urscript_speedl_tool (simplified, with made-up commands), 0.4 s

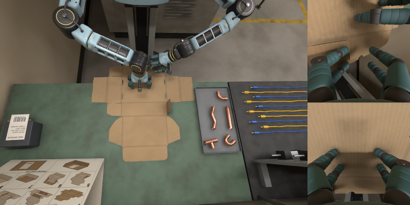R -27 778 361, 0 100 0, -100 0 -5, 72, tips 19 -49 132, 19 39 131, -19 48 131, -19 -41 131. L 40 752 458, -68 73 -2, -73 -68 -3, 39, tips 19 28 131, 19 -27 131, -19 -28 131, -19 28 131. Base. Camera 795, 6 95 31, 100 -6 0

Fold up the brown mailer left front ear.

right: speedl(in_tool([0.000, 0.000, 0.000, 0.00, 0.00, 0.00]), a=5)
right: rq_move(69)
right: set_thumb([0.000, 0.000, 0.000])
right: set_index([0.000, 0.000, 0.000])
right: set_middle([0.000, 0.003, 0.000])
right: set_ring([0.000, 0.000, 0.000])
left: speedl(in_tool([-0.001, 0.028, -0.209, 0.01, 0.00, 0.01]), a=5)
left: rq_move(165)
left: set_thumb([0.000, 0.000, 0.000])
left: set_index([0.000, 0.000, 0.000])
left: set_middle([0.000, 0.000, 0.000])
left: set_ring([0.000, 0.000, 0.000])
set_base([0.000, 0.000, 0.000])
